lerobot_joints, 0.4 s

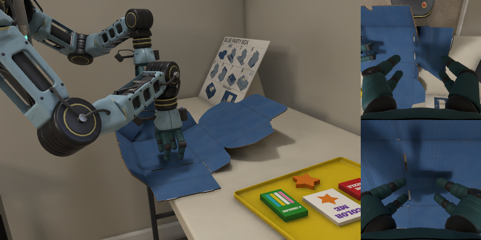R joints 25 16 -42 96 29 -102 -46, 432 -97 24, 0 0 -100, 1 100 0, 50, tips 18 -33 117, 19 34 118, -19 34 118, -19 -34 118. L joints 44 39 -48 112 64 -106 -35, 431 150 159, -1 -9 -100, 1 100 -9, 77, tips 19 46 130, 19 -47 130, -19 -47 130, -19 47 130. Torso joints 710. Base. Camera 251 -933 389, 24 92 -30, 96 -27 -9
{"right_j1.pos": 24.6, "right_j2.pos": 16.3, "right_j3.pos": -42.3, "right_j4.pos": 95.5, "right_j5.pos": 28.7, "right_j6.pos": -102.4, "right_j7.pos": -46.2, "right_grip.pos": 45, "right_thumb_x.pos": 18.4, "right_thumb_y.pos": -32.5, "right_thumb_z.pos": 117.5, "right_index_x.pos": 18.6, "right_index_y.pos": 33.6, "right_index_z.pos": 118.2, "right_middle_x.pos": -18.6, "right_middle_y.pos": 33.6, "right_middle_z.pos": 118.2, "right_ring_x.pos": -18.6, "right_ring_y.pos": -33.6, "right_ring_z.pos": 118.5, "left_j1.pos": 44.3, "left_j2.pos": 39.1, "left_j3.pos": -47.5, "left_j4.pos": 112.1, "left_j5.pos": 64.0, "left_j6.pos": -105.6, "left_j7.pos": -35.1, "left_grip.pos": 69, "left_thumb_x.pos": 18.6, "left_thumb_y.pos": 45.8, "left_thumb_z.pos": 130.0, "left_index_x.pos": 18.6, "left_index_y.pos": -47.0, "left_index_z.pos": 130.1, "left_middle_x.pos": -18.6, "left_middle_y.pos": -47.2, "left_middle_z.pos": 129.9, "left_ring_x.pos": -18.6, "left_ring_y.pos": 46.8, "left_ring_z.pos": 130.2, "t1.pos": 710.2, "forward.pos": 0.0, "left.pos": 0.0, "turn_left.pos": 0.0}

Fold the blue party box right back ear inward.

{"right_j1.pos": 21.6, "right_j2.pos": 23.6, "right_j3.pos": -38.0, "right_j4.pos": 99.3, "right_j5.pos": 32.0, "right_j6.pos": -101.3, "right_j7.pos": -50.0, "right_grip.pos": 22, "right_thumb_x.pos": 18.4, "right_thumb_y.pos": -24.7, "right_thumb_z.pos": 113.3, "right_index_x.pos": 18.6, "right_index_y.pos": 20.7, "right_index_z.pos": 113.2, "right_middle_x.pos": -18.6, "right_middle_y.pos": 20.7, "right_middle_z.pos": 113.2, "right_ring_x.pos": -18.6, "right_ring_y.pos": -20.9, "right_ring_z.pos": 113.5, "left_j1.pos": 55.6, "left_j2.pos": 25.9, "left_j3.pos": -67.2, "left_j4.pos": 101.3, "left_j5.pos": 60.4, "left_j6.pos": -100.9, "left_j7.pos": -24.5, "left_grip.pos": 72, "left_thumb_x.pos": 18.6, "left_thumb_y.pos": 48.4, "left_thumb_z.pos": 131.3, "left_index_x.pos": 18.6, "left_index_y.pos": -48.2, "left_index_z.pos": 130.9, "left_middle_x.pos": -18.6, "left_middle_y.pos": -48.5, "left_middle_z.pos": 130.7, "left_ring_x.pos": -18.6, "left_ring_y.pos": 47.9, "left_ring_z.pos": 131.1, "t1.pos": 710.3, "forward.pos": 0.0, "left.pos": 0.0, "turn_left.pos": 0.0}
